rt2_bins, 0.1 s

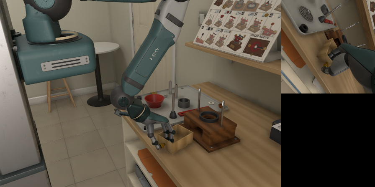R 339 -92 26, 4 -31 -95, 100 7 2, 21, tips 15 30 124, 21 65 125, 4 67 125. Base. Camera -37 -667 525, 42 81 -40, 88 -48 -4

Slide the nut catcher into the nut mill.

0 129 129 128 132 128 125 238 128 128 128 128 128 128 128 127 127 128 128 128
